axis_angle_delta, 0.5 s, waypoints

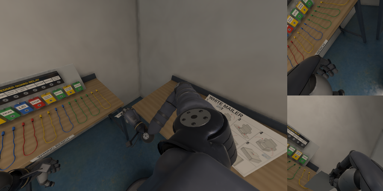R 460 -258 1012, 85 -9 -52, 52 -7 85, 0, tips 15 39 124, 21 49 125, 4 51 125, -12 46 120, -28 49 109. L 450 150 977, -24 11 -97, -88 41 26, 42, tips 15 -18 124, 21 -75 125, 4 -75 125, -13 -76 121, -28 -78 109. Base. Head -49 43. Camera 105 -62 1533, 48 -55 -68, -75 -66 0

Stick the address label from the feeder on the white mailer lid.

right position: 0.7 6.0 0.1; rotation: -0.05 -0.13 0.99 11.4; thumb: 0.2 1.3 -0.5; index: 0.0 -0.4 -0.2; middle: 0.0 -0.2 -0.1; ring: 0.0 0.0 0.0; little: 0.0 0.1 0.0
left position: 0.0 0.0 0.0; thumb: 0.0 0.0 0.0; index: 0.0 0.0 0.0; middle: 0.0 0.0 0.0; ring: 0.0 0.0 0.0; little: 0.0 0.0 0.0
base: 0.0 0.0 0.0
